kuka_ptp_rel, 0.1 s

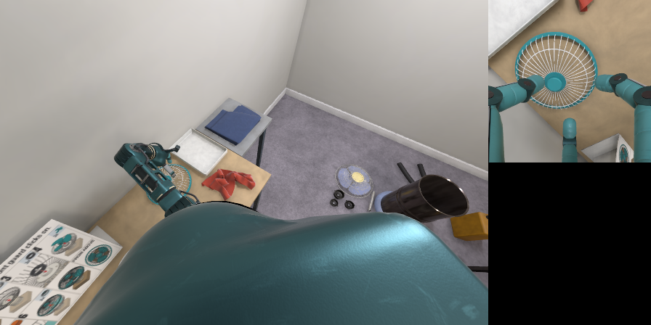R joints -22 31 77 -33 -84 -127, 571 133 216, 0 0 -100, -83 56 0, 68, tips 0 -42 152, 37 21 152, -37 21 152. Torso joints 842. Base. Camera 91 -29 919, 44 -21 -87, -44 -90 0

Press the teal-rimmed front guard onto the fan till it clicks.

PTP_REL {A1 0.07, A2 0.14, A3 -0.34, A4 -0.20, A5 -0.12, A6 0.41}
GRIP(67.9)
SET_base({forward 6.3, left 0.0, turn_left 0.78})
